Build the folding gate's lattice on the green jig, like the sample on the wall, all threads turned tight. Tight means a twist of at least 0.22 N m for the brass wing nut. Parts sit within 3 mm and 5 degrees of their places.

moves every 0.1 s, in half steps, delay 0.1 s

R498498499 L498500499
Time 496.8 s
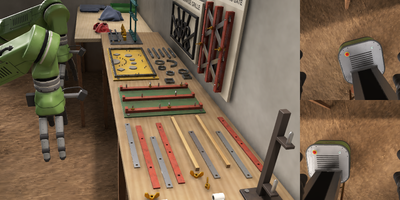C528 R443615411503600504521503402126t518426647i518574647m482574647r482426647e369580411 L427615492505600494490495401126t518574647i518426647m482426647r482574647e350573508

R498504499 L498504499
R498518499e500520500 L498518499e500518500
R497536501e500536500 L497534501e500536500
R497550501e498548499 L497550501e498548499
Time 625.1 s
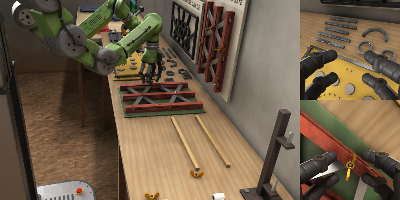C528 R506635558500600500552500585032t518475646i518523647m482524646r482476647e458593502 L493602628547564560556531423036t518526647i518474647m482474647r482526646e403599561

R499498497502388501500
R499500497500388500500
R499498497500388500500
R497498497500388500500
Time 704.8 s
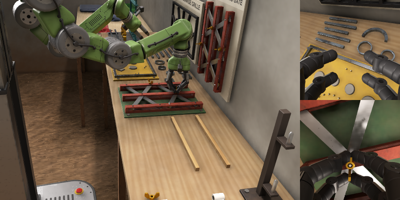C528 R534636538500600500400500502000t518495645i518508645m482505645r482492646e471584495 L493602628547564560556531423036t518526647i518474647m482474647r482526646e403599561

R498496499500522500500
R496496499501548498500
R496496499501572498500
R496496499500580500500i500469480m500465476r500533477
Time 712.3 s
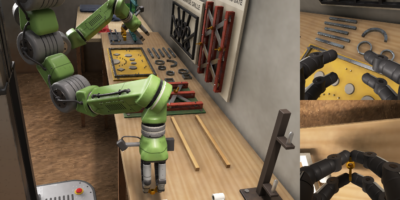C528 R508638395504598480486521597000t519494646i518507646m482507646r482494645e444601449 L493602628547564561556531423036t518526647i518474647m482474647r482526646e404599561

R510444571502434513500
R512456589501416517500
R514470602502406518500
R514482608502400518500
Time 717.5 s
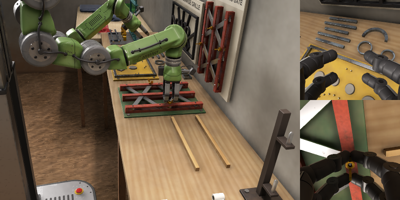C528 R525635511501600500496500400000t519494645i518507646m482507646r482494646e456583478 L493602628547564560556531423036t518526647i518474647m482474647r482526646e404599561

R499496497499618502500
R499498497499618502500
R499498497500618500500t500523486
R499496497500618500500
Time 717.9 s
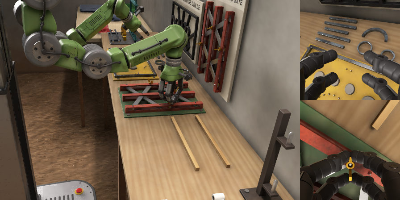C528 R526635511500600500423500436000t519494645i518507646m482507646r482494646e457586478 L493602628547564560556531423036t518526647i518474647m482474647r482526646e404599561

R499496497500618500500
R499498497502616501500
R499496497502618501500
R499496497500618500500
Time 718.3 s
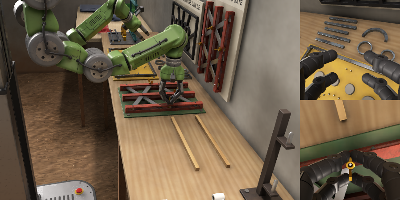C528 R526635511500600500401500513000t519494645i518507646m482507646r482494646e458590479 L493602628547564560556531423036t518526647i518474647m482474647r482526646e404599561

R499496497500618500500
R499496497500616500500
R499496497500618500500
R499496497501618498500
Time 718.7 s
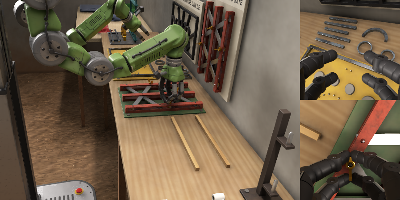C528 R526635511499600499451500587000t519494645i518507646m482507646r482494646e459593479 L493602628547564560556531423036t518526647i518474647m482474647r482526646e404599561

R499496497501616498500
R499496497501616498500
R498496499500618500500m499465475
R498496499500618500500
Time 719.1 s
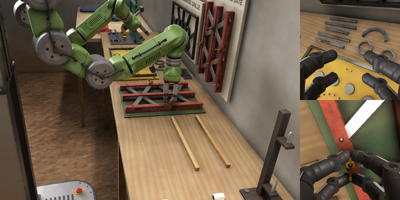C528 R526635511500600500531500595000t519494645i518507646m482507646r482494646e459596479 L493602628547564560556531423036t518526647i518474647m482474647r482526646e404599561

R498496499501618498500
R499496497501616498500
R499496497500616500500
R498496499498618499500
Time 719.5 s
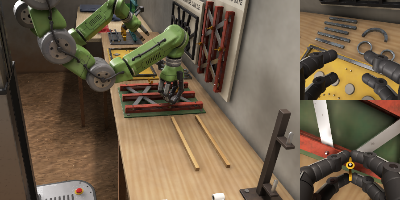C528 R525635511500600500586500551000t519494645i518507646m482507646r482494646e460598479 L493602628547564560556531423036t518526647i518474647m482474647r482526646e404599561

R500496500498614499500
R501496498499598497500
R499496497501576498500
R501496498500544500500
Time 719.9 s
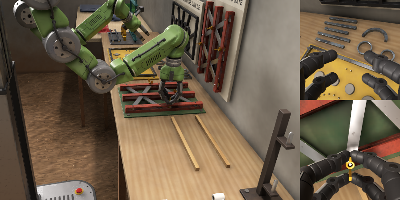C528 R525635511500600500596500474000t519494645i518507646m482507646r482494646e460600480 L493602628547564560556531423036t518526647i518474647m482474647r482526646e404599561

R501496498500518500500
hold
hold
R501496498498496499500t500518491i499472484m499472483r499526484
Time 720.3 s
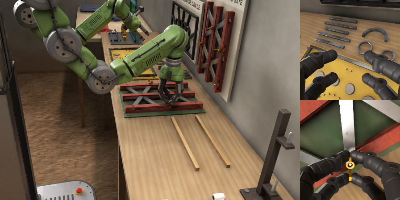C528 R525635511500600501594500466000t519494646i518507646m482506646r482494646e460600480 L493602628547564560556531423036t518526647i518474647m482474647r482526646e404599561

R501496498498494499500t500506498i500490496m500490496r500510496
R501496498498492499500t500499500i500501500m500501500r500500501
R498498499500490500500m500501500r500499500
R498500499499488502500t500499499i500501500m500502500r500500499
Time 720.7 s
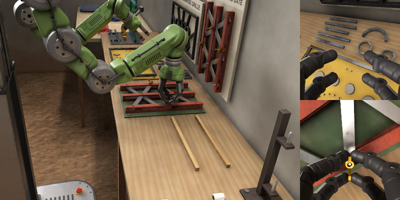C528 R526635511501600500595500469001t519492647i518509647m482508646r482491647e460600480 L493602628547564560556531423036t518526647i518474647m482474647r482526646e404599561

R498502499499480502500t500498499i500501499m500502499r500500498
R498500499500462500500t500494500i500505499m500506500r500496499
R496500499500440500500t500488500i500512499m500512500r500489499
R496500499500416500500t500487501i500517500m500514501r500485500
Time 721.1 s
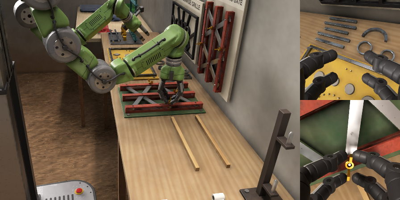C528 R526635511500600500600500495013t519485646i518515646m482514646r482485646e460600480 L493602628547564560556531423036t518526647i518474647m482474647r482526646e404599561

R499498497500396500500i500511501
R498498499500388500500i500504501r500495501
R499498497500386500500
R498500499500386500500r500502500
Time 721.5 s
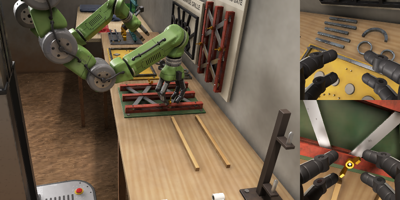C528 R526635511500600500582500557032t519477647i518525647m482523647r482474647e460598480 L493602628547564560556531423036t518526647i518474647m482474647r482526646e404599561

R498498499502386501500
R498498499500386500500r500501500
R499498497500386500500
R498500499500386500500
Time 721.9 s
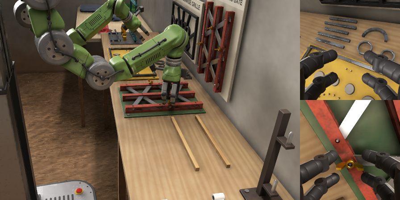C528 R526635511500600500516500599032t519476647i518524647m482524647r482476647e459596479 L493602628547564560556531423036t518526647i518474647m482474647r482526646e404599561

R498498499500386500500
R498498499500386500500
R498498499500386500500
R499498497500386500500
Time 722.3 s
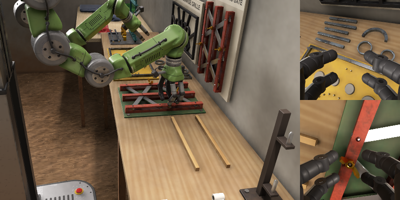C528 R526635511500600500432500573032t519476647i518524647m482524647r482476647e459593479 L493602628547564560556531423036t518526647i518474647m482474647r482526646e404599561

R499498497500388500500
R498498499502386501500
R498500499500386500500
R498500499500386500500
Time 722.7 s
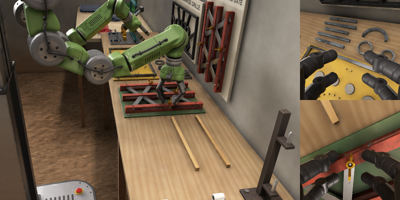C528 R526635511499600500401499512032t519476647i518524647m482524647r482476647e458591479 L493602628547564560556531423036t518526647i518474647m482474647r482526646e404599561

R498498499500386500500
R497498497502386501500
R499498497503386499500
R498500499501386498500
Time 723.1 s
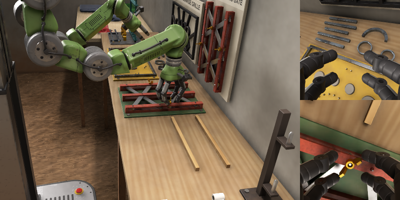C528 R526635511499600500423499437032t519476647i518524647m482524647r482476647e458588479 L493602628547564560556531423036t518526647i518474647m482474647r482526646e404599561

R498498499501386498500
R496498499500386500500
R499498497500390500500
R498500499500404500500
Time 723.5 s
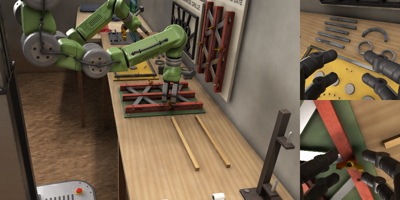C528 R526635511500600500492500400032t519476647i518524647m482524647r482476647e457585478 L493602628547564560556531423036t518526647i518474647m482474647r482526646e404599561

R498500499500424500500
R498498499500456500500
Re500476500 Le502502501
R499498497500498500500
